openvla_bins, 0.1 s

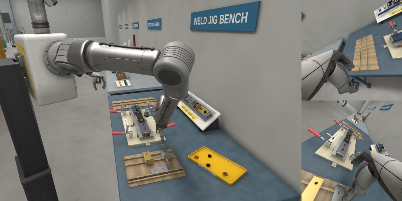R 50 174 1035, 4 93 36, -5 -36 93, 99, tips 9 -6 133, 25 108 135, 7 109 135, -11 43 71. L -425 -106 1600, 3 93 36, -72 27 -64, 50, tips 13 -18 134, 26 -83 136, 7 -84 136, -11 -44 71. Base. Camera 649, -3 -93 -36

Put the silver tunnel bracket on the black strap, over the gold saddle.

132 136 120 128 118 125 243 128 128 128 128 128 128 128 128 128 128 128 128 128 128 128 128 128 128 122 128 128 128 128 128 128 128 128 128 128 128 128 128 128 128
